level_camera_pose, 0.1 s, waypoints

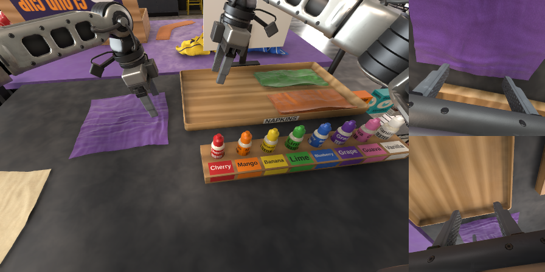R 38 239 449, -26 97 -4, 15 0 -99, 56. L -147 311 416, 18 98 3, -15 -1 99, 90. Base. Head -8 48. Camera 367, 0 74 67, 100 0 0
R510560362474597496515500401056 L463578354518598503485499599090 B500500500 E500500

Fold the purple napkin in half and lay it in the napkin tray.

R500560360474597496513500401056 L457576353517599503487500599087 E499499
